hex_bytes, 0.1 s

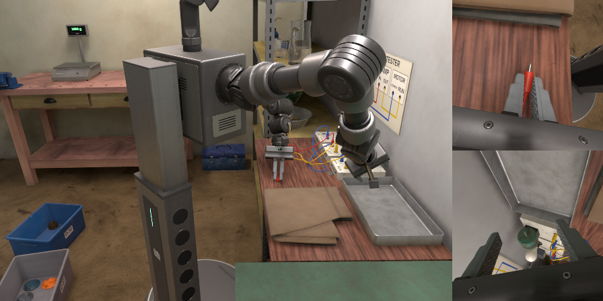R 442 517 951, 49 67 56, -82 57 4, 77. L 182 656 1177, -11 81 -58, -98 -1 18, 11. Base. Camera 672, -1 41 91, 100 3 0

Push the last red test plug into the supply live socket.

8008008008008008004DD8227FC7C78088027F6FEF800800800
